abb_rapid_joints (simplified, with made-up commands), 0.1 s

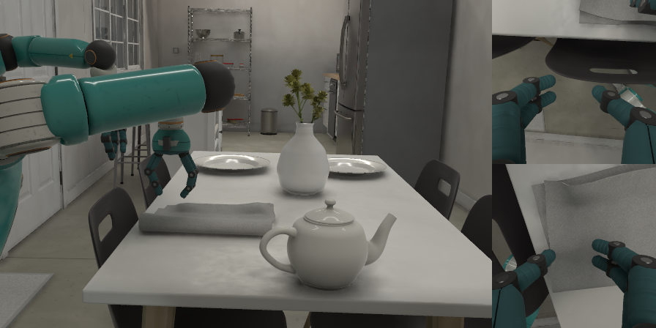R joints 123 43 -83 89 -83 84 -56, 534 -22 826, 1 0 -100, 61 -79 1, 45, tips 0 -32 146, 12 30 146, -12 31 147. L joints 128 71 -81 116 -81 85 -64, 488 151 902, 14 0 -99, -73 -68 -10, 45, tips 0 31 146, 12 -31 147, -12 -31 147. Torso joints 341. Camera -246 -1051 1140, 69 70 -19, 71 -70 2
T_ROB_R: MoveAbsJ [123.0,43.4,-83.3,89.0,-82.5,84.1,-55.6], v10, fine, tool0;
T_ROB_R: g_MoveTo 45.1;
T_ROB_R: Set_thumb [0.0,-31.9,145.7];
T_ROB_R: Set_index [11.5,30.1,146.3];
T_ROB_R: Set_middle [-11.5,30.5,146.7];
T_ROB_L: MoveAbsJ [128.1,71.3,-81.0,115.9,-80.8,85.5,-64.4], v10, fine, tool0;
T_ROB_L: g_MoveTo 44.9;
T_ROB_L: Set_thumb [0.0,31.4,145.6];
T_ROB_L: Set_index [11.5,-30.6,147.1];
T_ROB_L: Set_middle [-11.5,-30.5,146.8];
Set_torso [341.3];

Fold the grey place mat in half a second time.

T_ROB_R: MoveAbsJ [120.9,42.2,-84.1,88.5,-84.2,82.9,-60.7], v200, fine, tool0;
T_ROB_R: g_MoveTo 45.7;
T_ROB_R: Set_thumb [0.0,-32.7,145.3];
T_ROB_R: Set_index [11.5,31.0,146.2];
T_ROB_R: Set_middle [-11.5,30.9,146.5];
T_ROB_L: MoveAbsJ [127.9,74.8,-80.4,119.4,-80.4,86.0,-64.5], v150, fine, tool0;
T_ROB_L: g_MoveTo 45.1;
T_ROB_L: Set_thumb [0.0,31.5,145.4];
T_ROB_L: Set_index [11.5,-30.8,147.1];
T_ROB_L: Set_middle [-11.5,-30.2,146.7];
